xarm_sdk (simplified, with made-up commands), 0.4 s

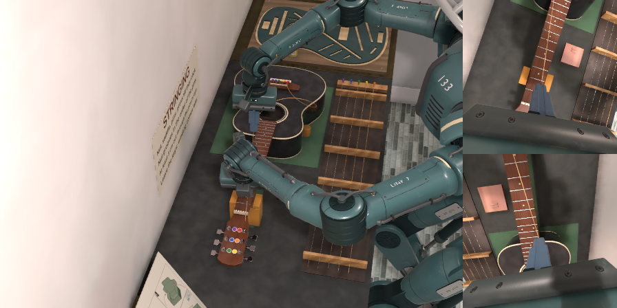R 567 -73 833, 1 3 -100, 99 10 1, 0. L 535 163 827, 1 -38 -93, -100 -8 2, 0. Base. Camera 284 1338 2086, 17 -71 -69, -98 -22 -2
right.set_servo_cartesian([567.0, -73.0, 832.9, 179.2, -1.5, 96.0])
right.set_gripper_position(0)
left.set_servo_cartesian([534.9, 163.0, 827.3, 178.6, -22.0, -84.8])
left.set_gripper_position(0)
base.move(0.0, 0.0, 0.0)

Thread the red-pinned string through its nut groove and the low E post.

right.set_servo_cartesian([566.1, -64.7, 832.3, 179.2, -1.4, 96.0])
right.set_gripper_position(1)
left.set_servo_cartesian([533.5, 171.1, 821.9, 178.6, -21.9, -84.8])
base.move(0.1, 0.0, 0.0)
